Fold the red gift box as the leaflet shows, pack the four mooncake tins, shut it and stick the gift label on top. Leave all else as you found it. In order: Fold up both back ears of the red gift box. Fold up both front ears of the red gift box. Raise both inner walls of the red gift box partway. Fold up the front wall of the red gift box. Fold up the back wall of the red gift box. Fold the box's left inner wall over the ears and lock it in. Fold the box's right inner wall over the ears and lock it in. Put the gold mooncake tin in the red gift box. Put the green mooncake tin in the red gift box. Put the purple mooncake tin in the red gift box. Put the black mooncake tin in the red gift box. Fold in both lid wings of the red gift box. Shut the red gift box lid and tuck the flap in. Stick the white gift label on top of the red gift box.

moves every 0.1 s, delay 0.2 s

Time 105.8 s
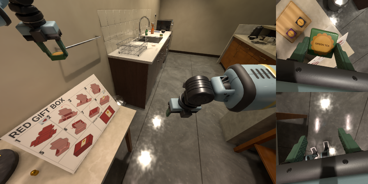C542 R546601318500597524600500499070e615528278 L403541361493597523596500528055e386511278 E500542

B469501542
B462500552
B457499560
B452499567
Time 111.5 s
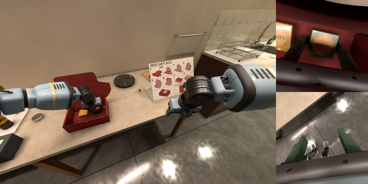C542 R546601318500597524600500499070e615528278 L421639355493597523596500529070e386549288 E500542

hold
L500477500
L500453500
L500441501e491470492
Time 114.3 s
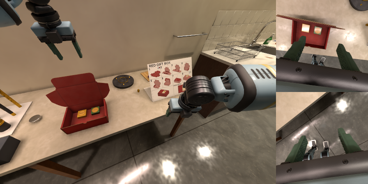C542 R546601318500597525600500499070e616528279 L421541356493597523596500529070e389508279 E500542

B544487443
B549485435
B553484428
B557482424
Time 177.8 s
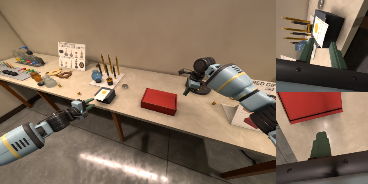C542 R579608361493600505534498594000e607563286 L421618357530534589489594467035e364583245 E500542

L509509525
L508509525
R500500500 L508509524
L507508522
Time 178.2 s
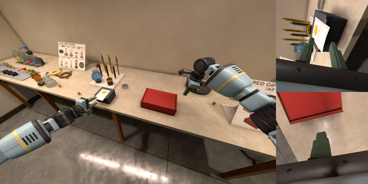C542 R579608361493600505534498594000e607563286 L423619363530534589489594467035e368586251 E500542

L505506514
hold
hold
L499499499501500500500
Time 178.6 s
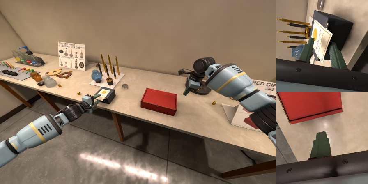C542 R579608361493600505534498594000e607563285 L426623373530534589489594467035e373589258 E500542

hold
hold
L500500500500500500465
hold
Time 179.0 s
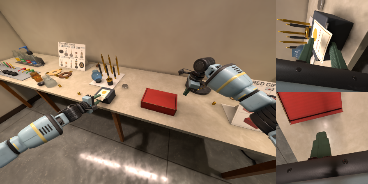C542 R579608361493600505534498594000e607563286 L426623373530534589489594468035e373589258 E500542

hold
hold
hold
hold
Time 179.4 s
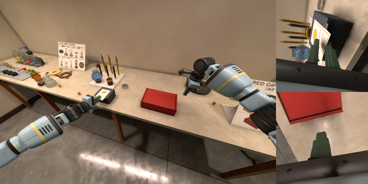C542 R579608361493600505534498594000e607563286 L426623373530534589489594468007e373589258 E500542

hold
hold
L501492504
L503484508
L504476514
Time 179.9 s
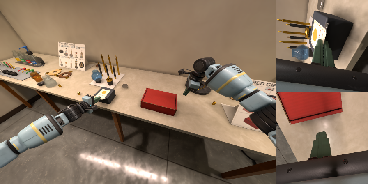C542 R579608361493600505534498594000e607563286 L426623373530534589489594468000e373589258 E500542

L505476515
L505472516500500500500
L505471516
L505465516
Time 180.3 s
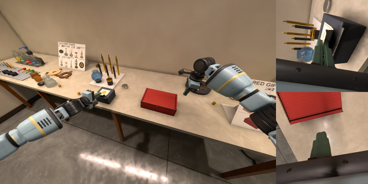C542 R579608361493600505534498594000e607563285 L427615377530534589489594468000e373584262 E500542

L506465513
L509457508
L516458502
L532469498
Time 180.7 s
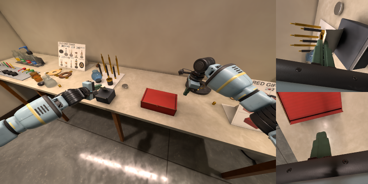C542 R579608361493600505534498594000e607563286 L430601384530534589489594468000e374575269 E500542

L548486496
L555497496
L555499496
L555500495
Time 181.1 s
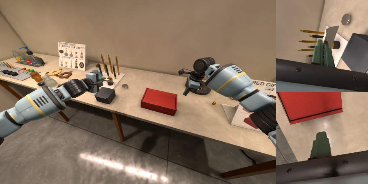C542 R579608361493600505534497594000e607563286 L440589384531534589489594468000e378572275 E500542

L554499495500501500500
L555500496e535507520
L555500496e538506520
L556500496e541506518
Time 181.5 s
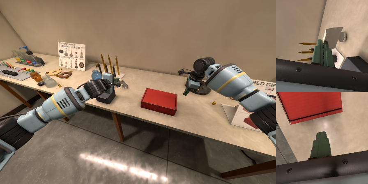C542 R579608361493600505534498594000e607563286 L467588381531534589489594468000e391579284 E500542

L555500495
L554499495
L554501495
L555500496500501500500
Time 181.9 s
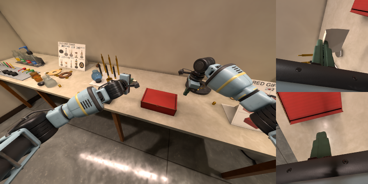C542 R579608361493600505534497594000e607563286 L490588380531534589489594468000e408581291 E500542

L556499496
L555500495
L555500495
L554500496e550491501
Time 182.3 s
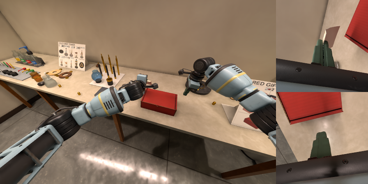C542 R579608361493600505534498594000e607563286 L514588378532534588489594468000e429582295 E500542

L553502496
L543515496
L532526497
L516521498
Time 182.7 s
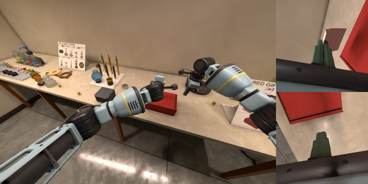C542 R579608361493600505534498594000e607563286 L537589376532534588489594468000e451579295 E500542

L505508499
hold
hold
L499510497
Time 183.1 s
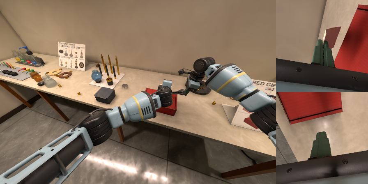C542 R579608361493600505534498594000e607563286 L546596375532534588489594468000e460581291 E500542

L498520493
L495522487
R496501501 L493518482
R479506506 L492518481
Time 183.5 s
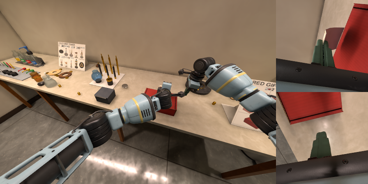C542 R579608361493600505534498594000e607563286 L546599374532534588488594468000e459583291 E500542

R460512511 L494519482
R450515513 L495521486e492512495
R450515513 L496522489e494510495
R454521513 L497521492
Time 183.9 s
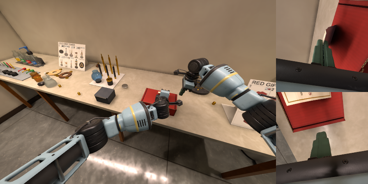C542 R571611363493600505534498594000e601565289 L543608366532534588489594468000e454590288 E500542

R461527512 L498519493
R476527507 L499511496
R490520503
R499511501 L500500500
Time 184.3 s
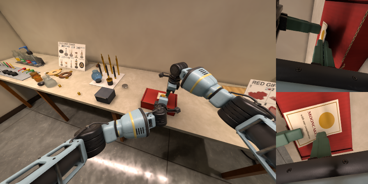C542 R551620369493600505534498594000e585567295 L541617362532534588489594468000e452595286 E500542

hold
R501503501
hold
L501498499500500500513
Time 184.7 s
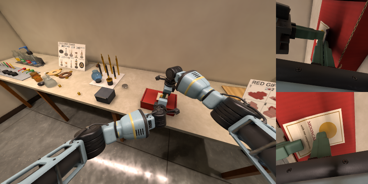C542 R549625370493600505534498594000e582569296 L541619362531534588488594468000e452595285 E500542

hold
hold
hold
hold
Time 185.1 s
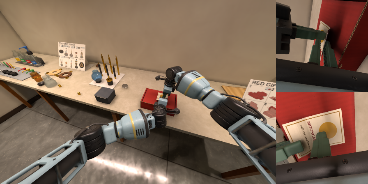C542 R549625370493600505534498594000e581569296 L541618362531535589488594468014e452595285 E500542

hold
hold
L496495488
L490491477
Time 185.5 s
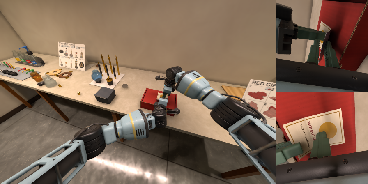C542 R549625370493600505534498594000e581569296 L541618362532534588488594468013e452595285 E500542

L479492484499500500500
L471496499498500501500
L466499511498500501500
L464500517497500501500e468493506
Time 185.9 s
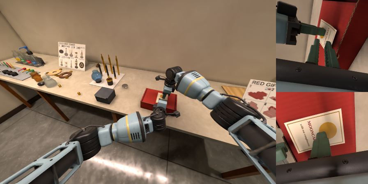C542 R549625370493600505534497594000e581569296 L537615355532535588488594467013e446597285 E500542

L463501519497500501500e469491507
L466503520497500501500
L477511517497500501500
L488516514497500501500
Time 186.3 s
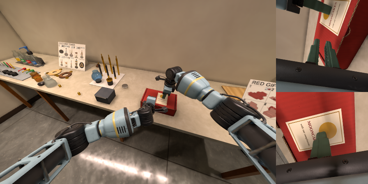C542 R549625370493600505534497594000e581569296 L522615361531539587487592464013e432595287 E500542

L498520510497500501500
L502520509
L503514505
L501513501498500501500
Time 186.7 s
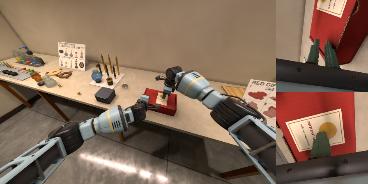C542 R549625370493600505534497594000e581569296 L515621367531543585486590460013e429595288 E500542

L500512500
hold
R501501501500500501540
R501501501500500501540
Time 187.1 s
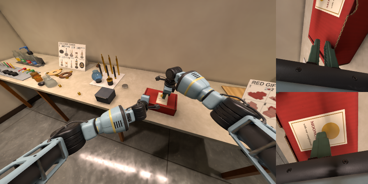C542 R549625370493600505534497594000e582570296 L516622369531542585486591461011e430595288 E500542

R501501502500500500540
R501501502500500500540
R501501502500500500540
R501501502500500500540
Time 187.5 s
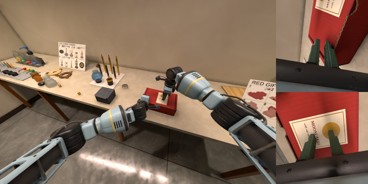C542 R549625370492600505534497594029e582570296 L516622369531542586486591461011e430595288 E500542

R501501502500500500527
hold
hold
hold
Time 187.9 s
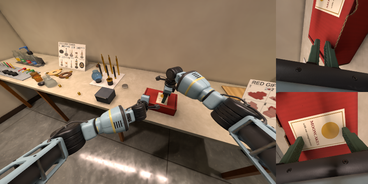C542 R549625370493600506534497594086e582570296 L516622369531542585486591461011e430595288 E500542

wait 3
R500502503
hold
L500512500
hold
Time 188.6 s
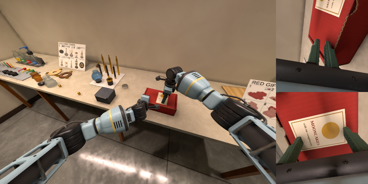C542 R549625370493600506534497594091e582570296 L516622369531542585486591461011e430595288 E500542

hold
R502481501 L500492500497500501529
R507461499e513481501 L497472500
R521458493e527481496 L486460501497500501500
R535471484 L473464500497500501500
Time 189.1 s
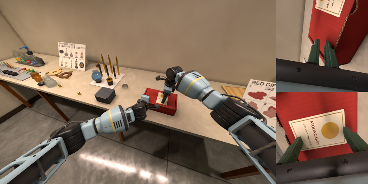C542 R549623370493600505534498594091e582569296 L516620368531543585485590460017e430594288 E500542

R544481481 L462475501496500502500
R546482482 L461481502495500502500
R545484481 L474490502
R545484481 L491497500
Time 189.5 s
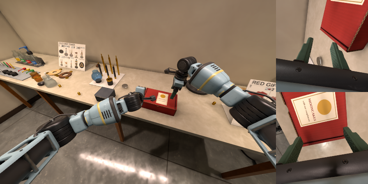C542 R562608365492600506534497594091e596563292 L506606369530547583484588456040e420587291 E500542

R547484481
R543485483 L501501500
R526491489
hold
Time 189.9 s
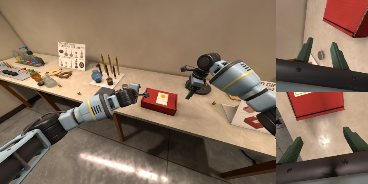C542 R581601356492600506534497594091e612562283 L499603369529550582483587453040e414584291 E500542

R500501500
R500501501500500499500
hold
hold
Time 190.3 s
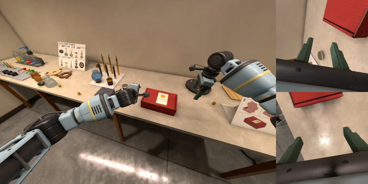C542 R588598353492600506534498594091e616561279 L499603369529550582483587453040e414584291 E500542

hold
hold
R500500499
hold
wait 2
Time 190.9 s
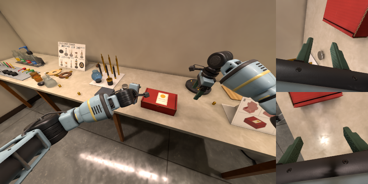C542 R588598353493600506534497594091e616561279 L499603369529550582483587453040e414584291 E500542

hold
hold
hold
hold
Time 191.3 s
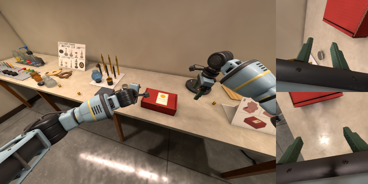C542 R588598353493600506534497594091e616561279 L499603369529550582483587453040e414584291 E500542

hold
hold
hold
hold
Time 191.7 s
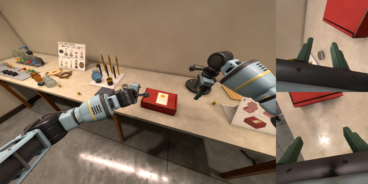C542 R588598353493600506534497594091e616561279 L499603369529550582483587453040e414584291 E500542

done
